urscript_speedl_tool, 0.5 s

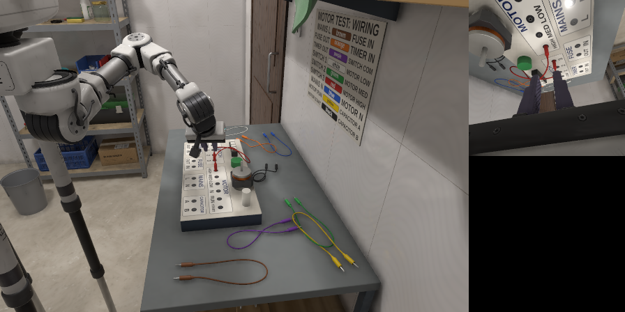R -81 452 846, 5 81 58, -100 3 5, 20. Base. Camera 636, -1 50 87, 100 1 0

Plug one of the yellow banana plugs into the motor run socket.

speedl(in_tool([0.000, 0.000, 0.000, 0.00, 0.00, 0.00]), a=5)
rq_move(210)
set_base([-0.013, -0.049, 0.000])
